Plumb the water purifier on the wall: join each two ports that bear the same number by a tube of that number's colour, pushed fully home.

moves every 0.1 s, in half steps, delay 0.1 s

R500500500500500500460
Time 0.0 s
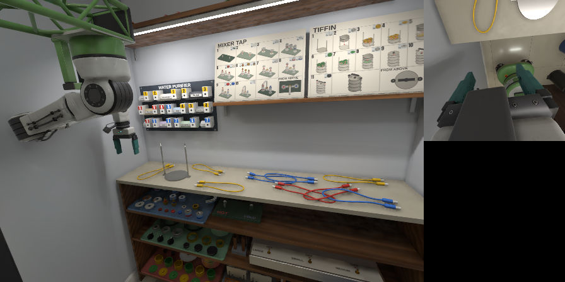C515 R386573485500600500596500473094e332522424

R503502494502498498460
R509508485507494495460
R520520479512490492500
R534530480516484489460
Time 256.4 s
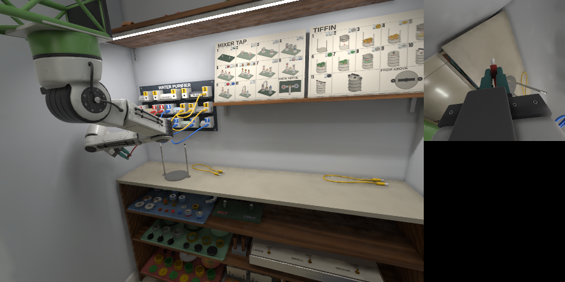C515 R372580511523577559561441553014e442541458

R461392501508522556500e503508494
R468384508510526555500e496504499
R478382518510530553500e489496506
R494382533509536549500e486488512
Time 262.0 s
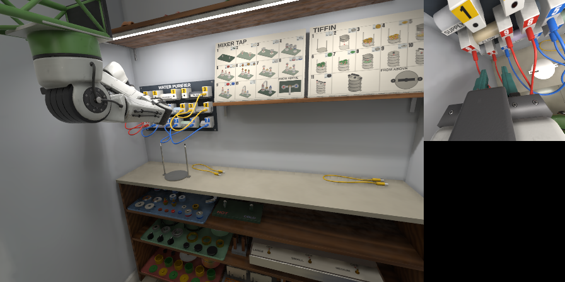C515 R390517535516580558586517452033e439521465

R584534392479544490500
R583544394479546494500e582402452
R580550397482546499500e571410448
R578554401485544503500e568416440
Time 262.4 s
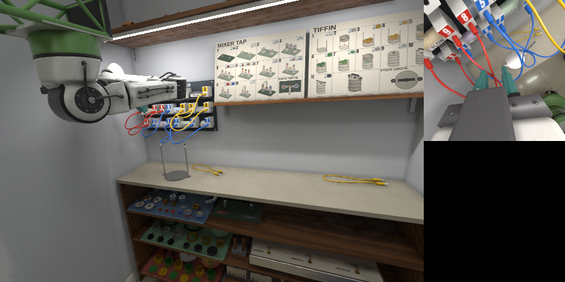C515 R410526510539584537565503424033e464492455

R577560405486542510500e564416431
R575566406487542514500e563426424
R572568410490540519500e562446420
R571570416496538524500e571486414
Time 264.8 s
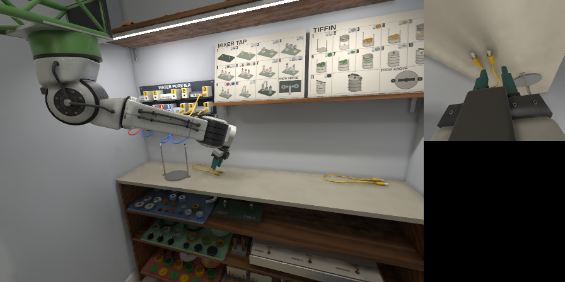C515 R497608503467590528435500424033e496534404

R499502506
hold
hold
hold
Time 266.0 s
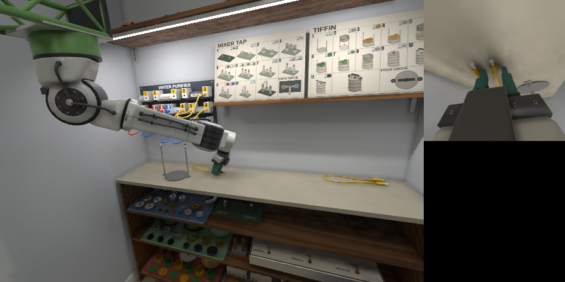C515 R497617505468591527435500424033e493539409

R500506500
hold
R500500500500500498467
hold
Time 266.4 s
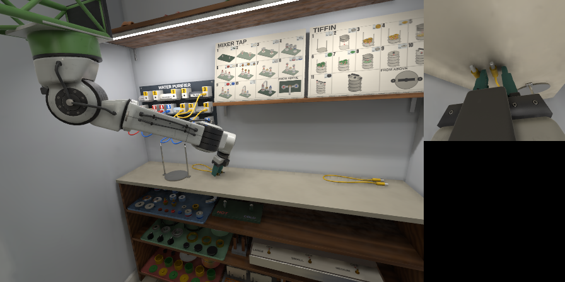C515 R497618505468591527435500424033e492540410

hold
hold
hold
hold
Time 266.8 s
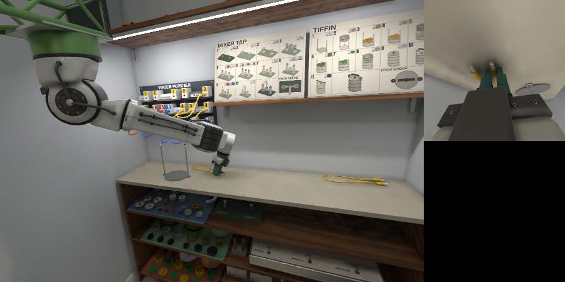C515 R497618505468591527435500424014e492540410

hold
hold
R513494484500496502500e507490495
R531492467502490502500
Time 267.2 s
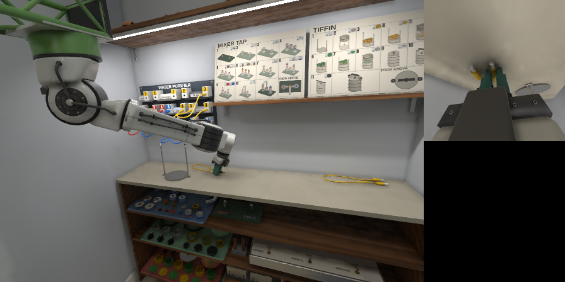C515 R497618505468591527436500423014e492540410

R551490446502486502500
R564492433500484500500
R575494425498482500500
R576498421498480500500e511486484
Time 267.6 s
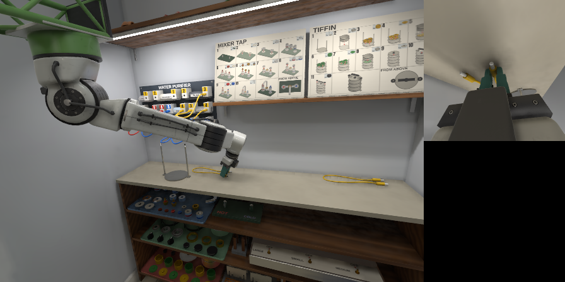C515 R509616493465590524444500417014e495538404

R573500424500480500500e508486491
R569502427500482500500e506492501
R555506443500486500500e500494508
R540508459498490500500
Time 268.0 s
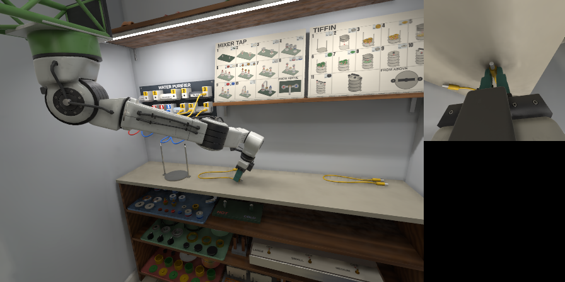C515 R524617477461590519456500410014e496536402

R525504474498494500500
R513502486500496500519
R505502493
hold
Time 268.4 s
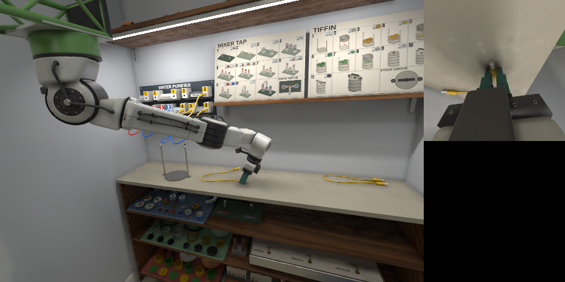C515 R529618472460590517460500408014e496535404

hold
hold
R500498500
hold
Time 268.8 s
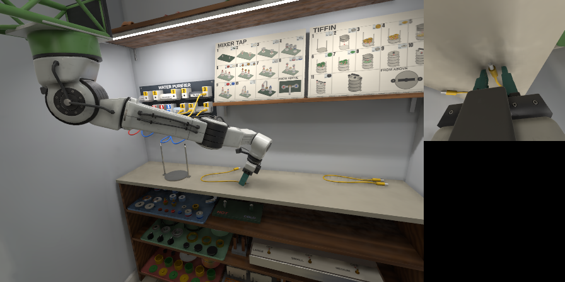C515 R529618472461590517460500408033e496536405

hold
hold
R502500500496500489500
R502502500490500480500
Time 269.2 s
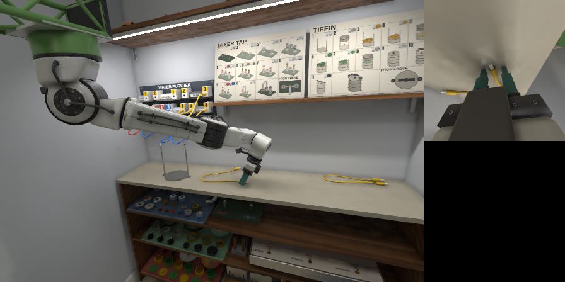C515 R530618472463592516460500408033e496535403

R502502500487500473500
R502502500486500469500
R500502500486500465500e513482476
R500502498484500464500
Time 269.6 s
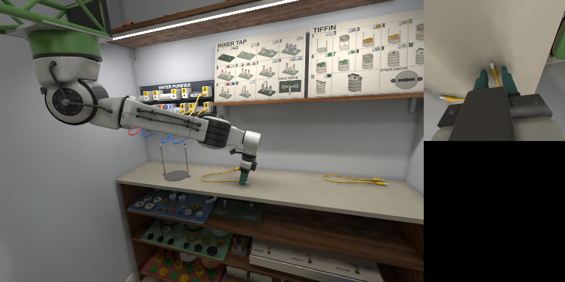C515 R530619472482598508460500408033e498534399

R502500498484500464500
R502498498484500464500
R502496498484500464500
R502496500484500466500
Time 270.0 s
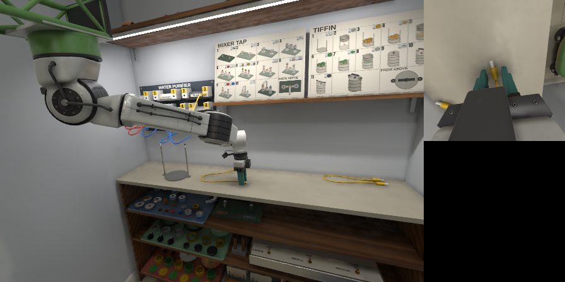C515 R531619472508600497460500408033e500531397

R502496500484500466500e498488524
R502496498484500464500
R502496498484500464500
R500498500484500466500
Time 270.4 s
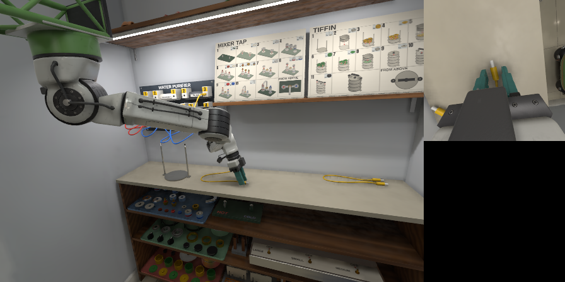C515 R531618472536592484460500408033e499529403

R500498500485500471500e489500537
R500500498488500475500
R500498498493500482500
R500498500496500489500
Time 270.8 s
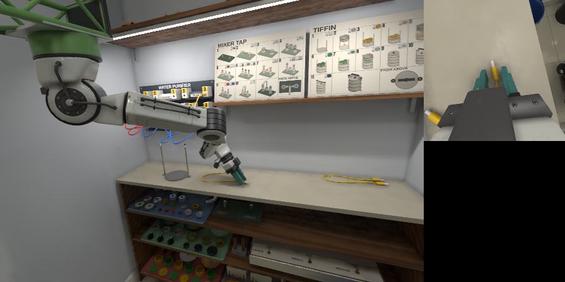C515 R531618472553582477460500408033e496530409

hold
hold
R500500498
hold
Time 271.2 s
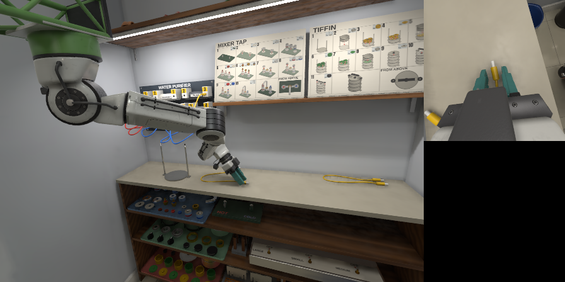C515 R531617472554581477460501408033e496530410

hold
R496500501498492500500
R491500502498486502467
R494500501500490502500
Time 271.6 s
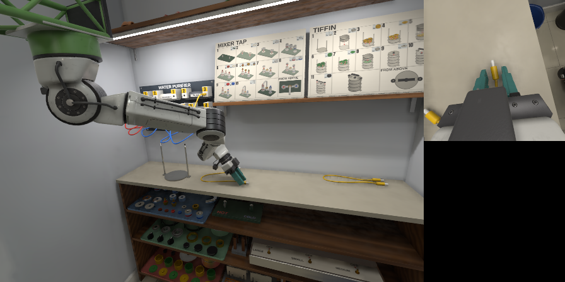C515 R531618472555581478463500407033e496530410

hold
hold
hold
hold
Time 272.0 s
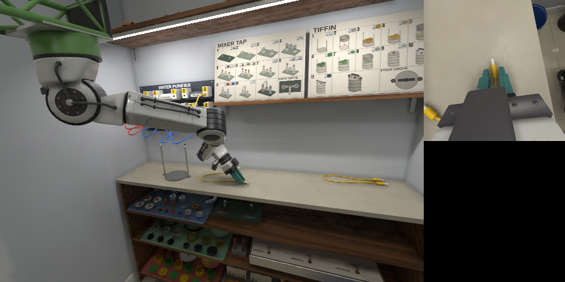C515 R530618472555581480466500406015e497529409

hold
hold
hold
hold
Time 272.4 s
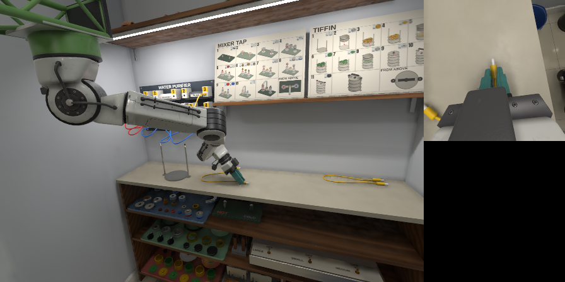C515 R530618472555581480466500406014e497529409

R500468498500496500500
R499432496502494500500e521454473
R498398491504490501500e530428461
R496382489504486503500e530418451
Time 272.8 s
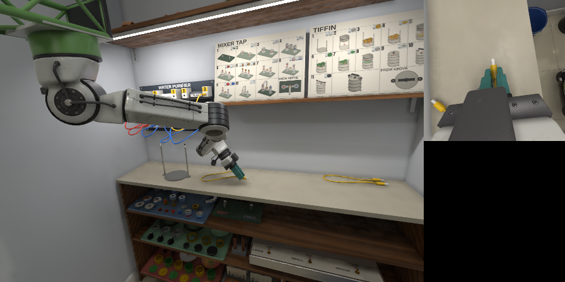C515 R530608472556581482469501405014e499525406

R494374487504482503500e525416442
R492374486504480503500e519412443
R490374488506474503500e515414434
R488374488507470503500e508414426
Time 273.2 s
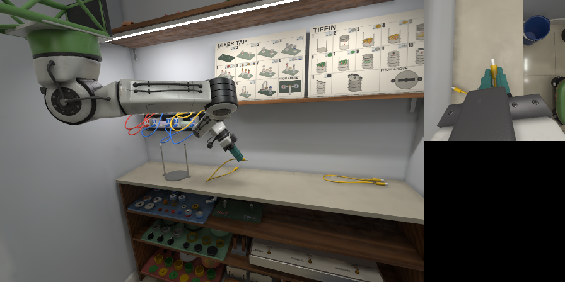C515 R528578469556583495486504401014e505502391

R484372487509468504500e501416421
R480372486509466506500e493416419
R478374490509464506500e487422420
R475374493509464506500e482428425
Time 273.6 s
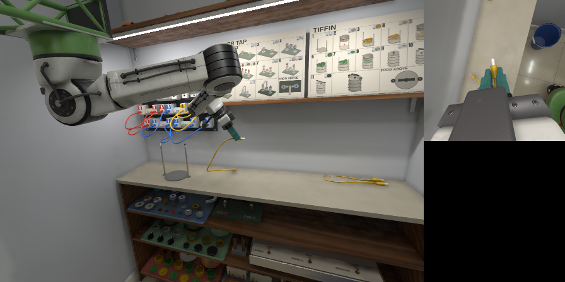C515 R524551466552584515511511401014e504485374

R468376496509462504500e477436428
R459378500511458504500e474446434
R446382508511456506500e473452440
R434388516513454507500e484484456
